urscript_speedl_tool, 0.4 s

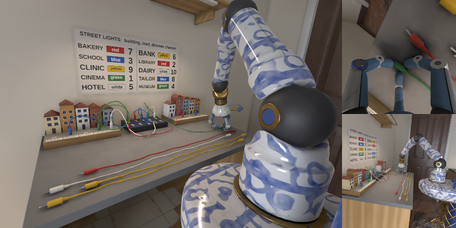R 293 276 816, 23 95 20, -74 30 -61, 28, tips 0 -22 133, 19 10 132, -19 11 132. Base. Camera 279, 1 25 97, 100 -4 0

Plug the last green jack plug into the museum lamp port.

speedl(in_tool([0.003, 0.000, -0.001, 0.00, 0.00, 0.00]), a=5)
rq_move(222)
set_thumb([0.000, 0.000, 0.000])
set_index([-0.013, -0.009, -0.002])
set_middle([0.014, -0.008, -0.002])
set_base([0.000, 0.000, 0.000])
